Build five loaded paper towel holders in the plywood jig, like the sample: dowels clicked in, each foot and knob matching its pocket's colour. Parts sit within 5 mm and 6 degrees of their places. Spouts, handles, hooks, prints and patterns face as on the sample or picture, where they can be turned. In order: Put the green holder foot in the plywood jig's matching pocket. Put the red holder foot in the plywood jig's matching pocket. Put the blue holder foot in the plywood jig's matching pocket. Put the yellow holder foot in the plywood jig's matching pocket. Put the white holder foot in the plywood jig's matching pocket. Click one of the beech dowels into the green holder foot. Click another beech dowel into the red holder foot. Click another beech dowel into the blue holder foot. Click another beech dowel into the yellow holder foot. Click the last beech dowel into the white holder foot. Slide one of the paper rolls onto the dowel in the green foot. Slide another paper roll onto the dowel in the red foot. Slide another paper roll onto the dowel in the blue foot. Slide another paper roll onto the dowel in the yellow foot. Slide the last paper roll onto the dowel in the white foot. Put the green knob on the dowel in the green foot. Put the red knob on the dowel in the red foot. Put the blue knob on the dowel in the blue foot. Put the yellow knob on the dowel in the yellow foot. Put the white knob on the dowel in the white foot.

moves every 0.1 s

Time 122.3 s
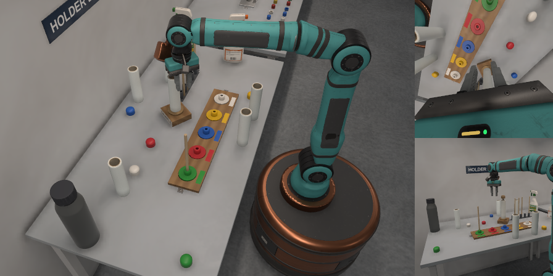C548 R484715504500600499409500458031

R496497570
R496498570
R496498570
R496498569
R496499569
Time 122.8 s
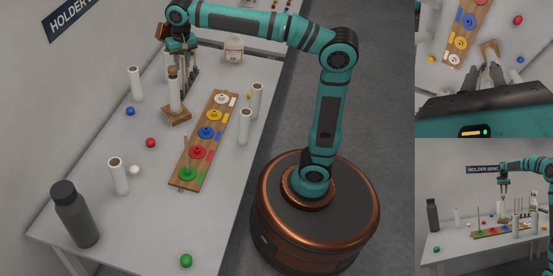C548 R482714535500600499409500458031

R496500569
R496502569
R496504568
R496510566
R496515561
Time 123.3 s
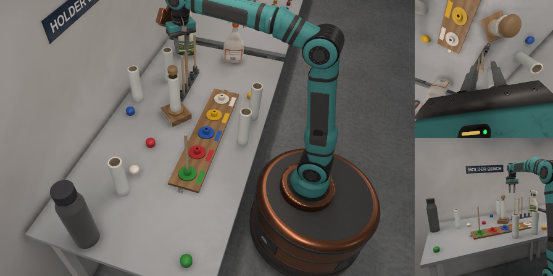C548 R480716565500600499409500458031

R498521546
R499524529
R500520513
R500512504
hold
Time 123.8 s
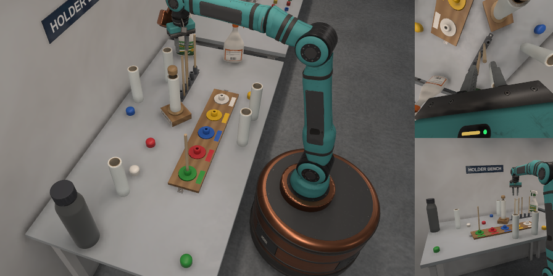C548 R480725576500600499409500458031

hold
R501499498
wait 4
R501499498
R500499497
hold
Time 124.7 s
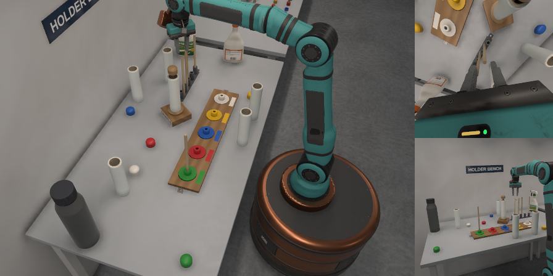C548 R480725575500600500409500458031

hold
hold
R501505499
R500512498
R500522498
R500528498
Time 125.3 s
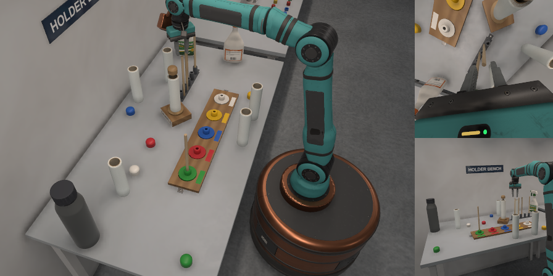C548 R479729575500600500409500458031

R501531499
R501528499
R501523499
R501517499
hold
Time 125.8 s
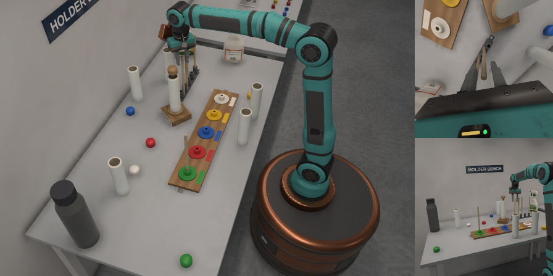C548 R479741575500600499409500458031

R501503499
hold
R501499499500500500469
hold
hold
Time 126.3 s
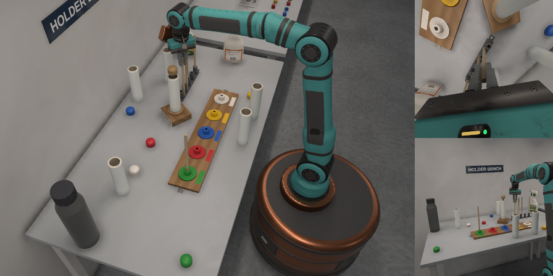C548 R479742575500600499409500458010

hold
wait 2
R501488499
R501476499
R501461498501499501500
R502453495501498501500
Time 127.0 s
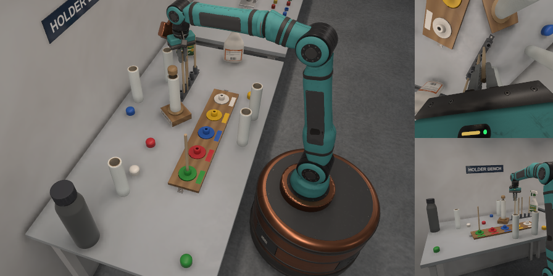C548 R479736575500600500409500458010

R506454482500496500500
R511460468500493500500
R517471452500491500500
R521480442500490500500
R522489436500490500500
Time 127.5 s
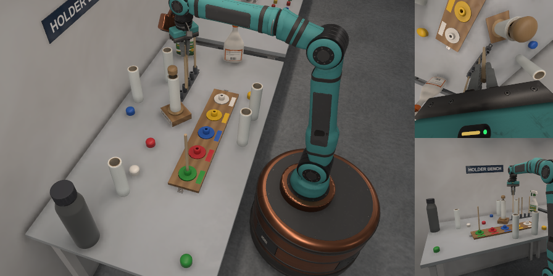C548 R484720560500600500414500448010

R522495435499490500500
R522498434499490500500
R522500434499490500500
R521500434500490500500
R519501434500490500500
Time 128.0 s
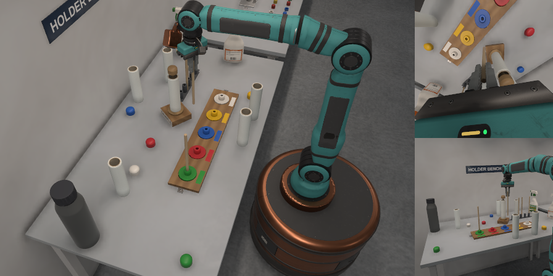C548 R493719531500600501423500436010

R517501433499490500500
R514501433499490500500
R509500432499490500500
R505501432499490500500
R500503434499490500500
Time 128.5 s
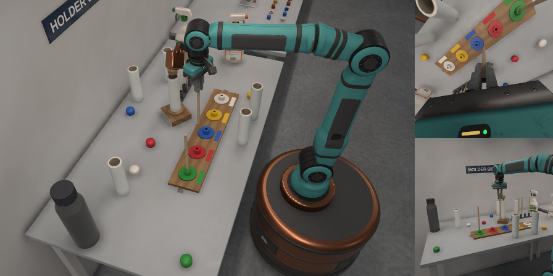C548 R498720501500600501434501425010

R497507439499491500500
R496513454499493500500
R497518471499495500500
R499517487
R500511495
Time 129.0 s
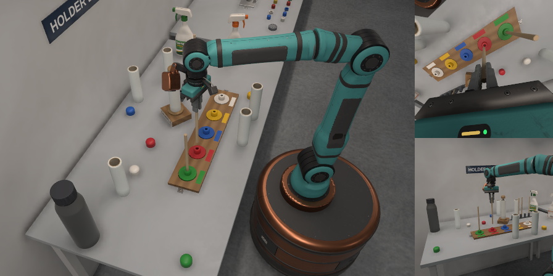C548 R497726483500600500442500418010

R500505499
hold
hold
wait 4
R502499501
R502499502
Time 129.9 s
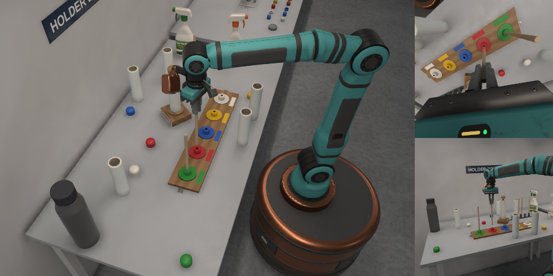C548 R497728483500600500442500418010

hold
hold
hold
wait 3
R501504499
R501510498
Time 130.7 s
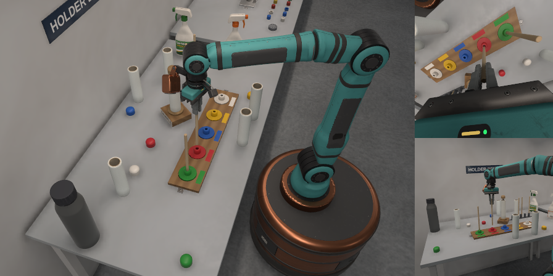C548 R497728483500600500442500418010

R501513498
R501512499
R501511500
R501512500
R501515500
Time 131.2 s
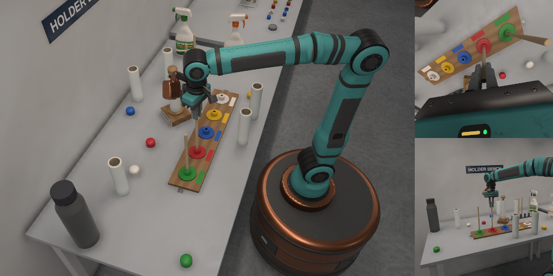C548 R497734482500600500442500418010

R501518500
R501519500
R501516500
R501513500
R501513500
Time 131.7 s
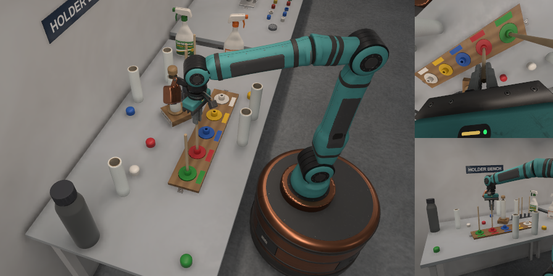C548 R497740482500600500442500418010

hold
R501513500
R501509500
R501504500
R501500500
R502497500
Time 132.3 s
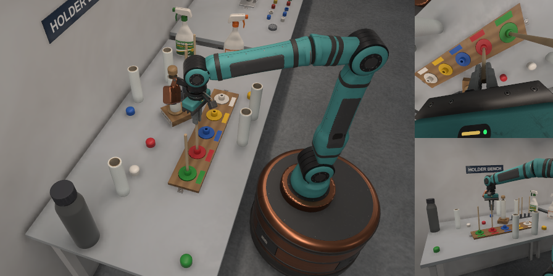C548 R497740482500600500442500418010

R502496500
hold
hold
hold
hold
R501500500
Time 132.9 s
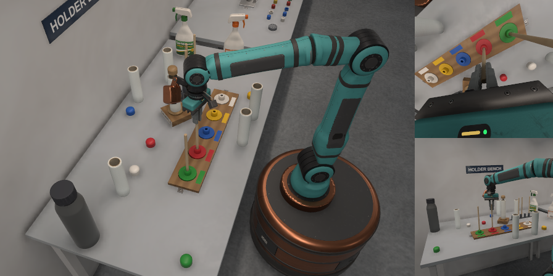C548 R497739482500600500442500418010

R501501500
hold
R501500500500500500521
hold
hold
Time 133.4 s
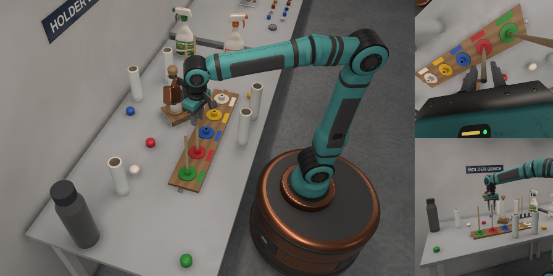C548 R497740482500600500442500418031

hold
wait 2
R501489500
R501477500
R501463501
R501455504
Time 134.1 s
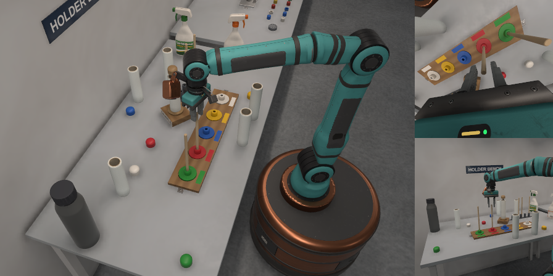C548 R497732483500600500442500418031

R499455517
R497460532
R494470548
R493479558
R492487564
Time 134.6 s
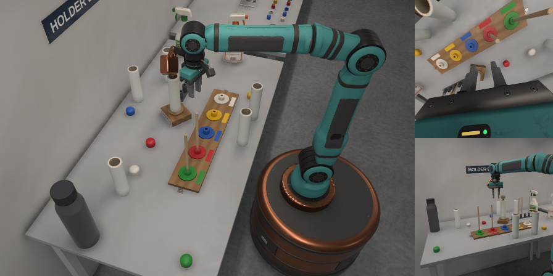C548 R495718500500600500442500418031

R492491566
R492494567
R492497567
R492498567
R492499567
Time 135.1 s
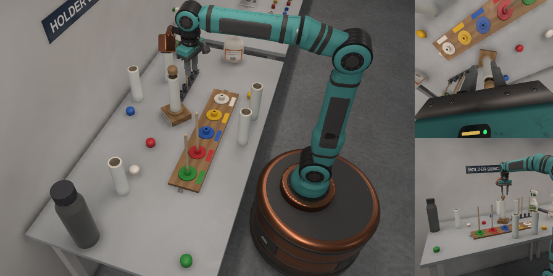C548 R491716529500600499442499418031

R491499567
R491500567
R491501567
R492501566
R492503566
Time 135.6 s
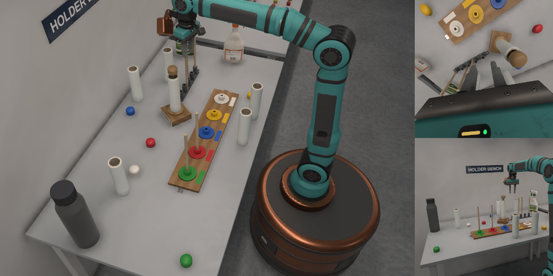C548 R487716559500600499442499418031

R492504565
R492508564
R492512558
R494517544
R497518527
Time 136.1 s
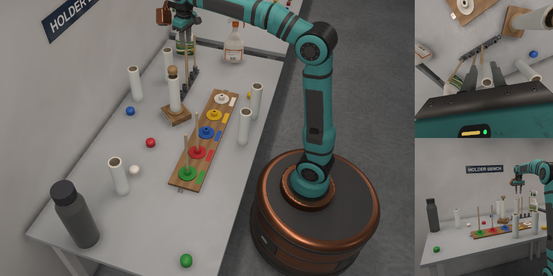C548 R483721584500600499442499418031

R500515512
R500509503
hold
hold
R501499498
hold
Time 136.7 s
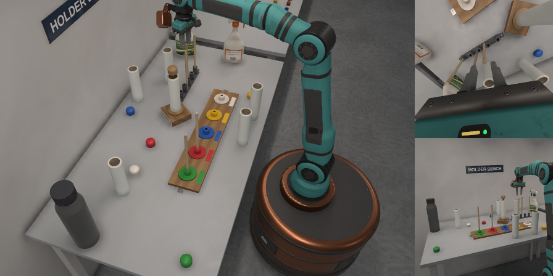C548 R483725586500600500442500418031

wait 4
R500498498
hold
hold
R501499498
hold
hold
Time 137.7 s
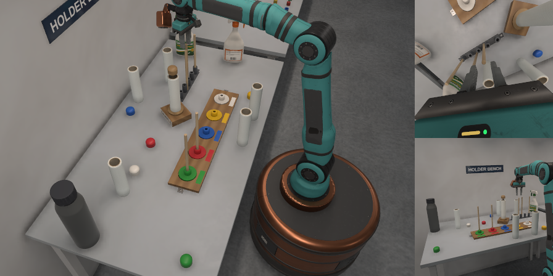C548 R483725586500600500442500418031

R501505499
R501512499
R501522499
R500529499
R500531499
